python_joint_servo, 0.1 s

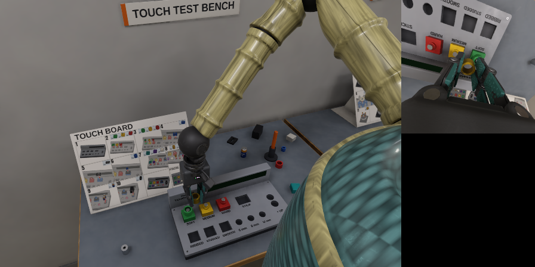R joints 121 11 44 123 -81 -42 105, 534 35 128, 1 1 -100, 16 99 1, 27. Torso joints 741. Base. Camera 48 269 799, 70 -37 -61, -48 -88 -1
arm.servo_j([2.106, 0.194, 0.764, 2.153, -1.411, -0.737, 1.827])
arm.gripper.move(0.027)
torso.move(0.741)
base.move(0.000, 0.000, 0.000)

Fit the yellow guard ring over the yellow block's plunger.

arm.servo_j([2.102, 0.224, 0.716, 2.186, -1.466, -0.716, 1.840])
arm.gripper.move(0.000)
